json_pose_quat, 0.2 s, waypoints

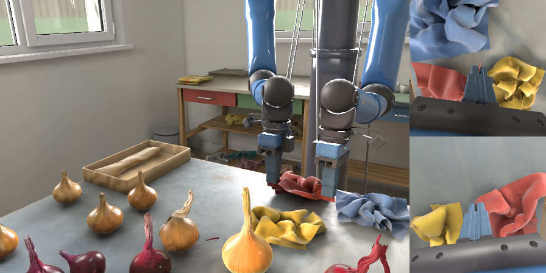R 492 58 60, 7 0 -100, -100 -1 -7, 2. L 492 202 62, 8 0 -100, 100 1 8, 2. Base. Camera 1262 435 452, -75 -58 -31, -60 80 -3
{"right": {"position": [0.492, 0.058, 0.060], "rotation": [0.026, -0.711, 0.702, -0.023], "gripper": 0.002}, "left": {"position": [0.492, 0.202, 0.062], "rotation": [0.026, 0.704, 0.709, 0.028], "gripper": 0.002}, "base": [0.000, 0.000, 0.000]}

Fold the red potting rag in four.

{"right": {"position": [0.485, 0.039, 0.110], "rotation": [0.086, -0.701, 0.703, -0.084], "gripper": 0.003}, "left": {"position": [0.484, 0.189, 0.111], "rotation": [0.086, 0.699, 0.704, 0.084], "gripper": 0.003}}
